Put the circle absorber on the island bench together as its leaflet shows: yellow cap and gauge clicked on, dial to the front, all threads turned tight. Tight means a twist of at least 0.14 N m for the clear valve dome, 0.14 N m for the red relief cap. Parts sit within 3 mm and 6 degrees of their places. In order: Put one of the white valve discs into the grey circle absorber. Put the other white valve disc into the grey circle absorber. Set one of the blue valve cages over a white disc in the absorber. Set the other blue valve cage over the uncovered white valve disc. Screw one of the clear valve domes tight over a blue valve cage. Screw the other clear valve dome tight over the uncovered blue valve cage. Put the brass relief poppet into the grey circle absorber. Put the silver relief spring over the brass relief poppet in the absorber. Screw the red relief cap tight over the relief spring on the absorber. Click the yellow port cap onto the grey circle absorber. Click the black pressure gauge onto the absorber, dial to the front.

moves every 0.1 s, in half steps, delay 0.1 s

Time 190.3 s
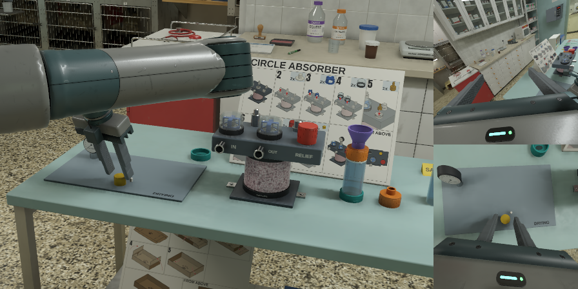C521 R446632539517593532588500453046e503549473 L373529583581520554552517416128e280588562

R498524498
R498514498500500500500
hold
hold
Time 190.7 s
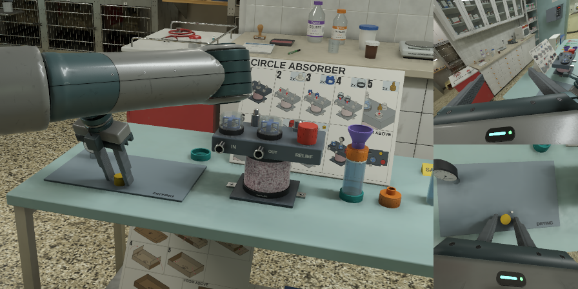C521 R446636539517593532588500453046e503551473 L373529583581520554552517416128e280588562

R500500498500500500471
hold
hold
hold
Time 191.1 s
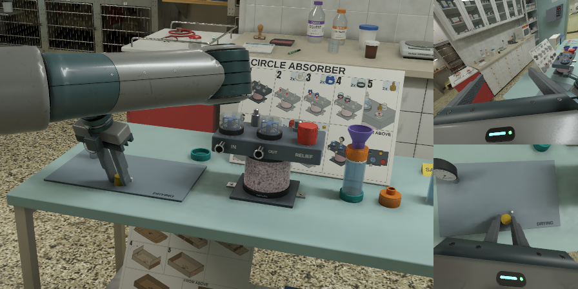C521 R446636539517593532588500453027e503551473 L373529583581520554552517416128e280588562

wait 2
R500476498e497482504
R500452498e502464500
R500416498500502500500e503442496
R502388498500506500500e503430492
R510368500500508500500e504422486
